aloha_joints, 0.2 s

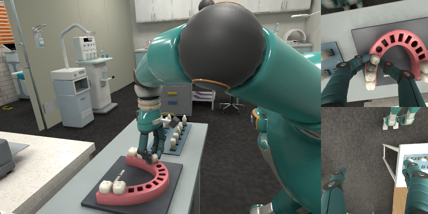R joints 154 100 -88 112 -56 113 140, 371 -327 253, 0 0 -100, 0 100 0, 126, tips 0 -75 146, 12 74 147, -12 74 147. L joints 145 78 -114 116 -70 73 136, 465 225 60, 2 2 -100, 20 98 2, 23, tips 0 17 146, 12 -16 147, -12 -31 147. Torso joints 378. Base. Camera 272 701 391, 30 -89 -34, -95 -30 -6
[2.539, 1.370, -1.989, 2.023, -1.223, 1.281, 2.377, 0.18, 0.000, 0.017, 0.146, 0.012, -0.016, 0.147, -0.012, -0.031, 0.147, 2.684, 1.749, -1.534, 1.958, -0.976, 1.971, 2.439, 1.00, 0.000, -0.075, 0.146, 0.012, 0.074, 0.147, -0.012, 0.074, 0.147, 0.378, 0.000, 0.000, 0.000]

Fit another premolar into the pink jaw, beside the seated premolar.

[2.531, 1.368, -1.991, 2.025, -1.230, 1.273, 2.379, 0.16, 0.000, 0.016, 0.146, 0.012, -0.012, 0.146, -0.012, -0.031, 0.147, 2.684, 1.748, -1.534, 1.958, -0.976, 1.971, 2.438, 1.00, 0.000, -0.075, 0.146, 0.012, 0.074, 0.147, -0.012, 0.074, 0.147, 0.378, 0.000, 0.000, 0.000]
